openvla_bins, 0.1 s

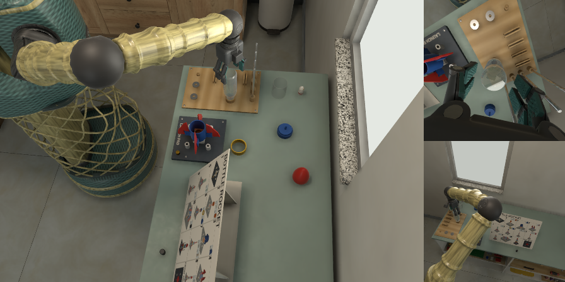R 66 -255 1327, 6 47 88, 75 -60 27, 76. Base. Camera 1236, -6 -47 -88

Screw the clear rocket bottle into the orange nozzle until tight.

128 131 133 128 128 128 173 128 128 128
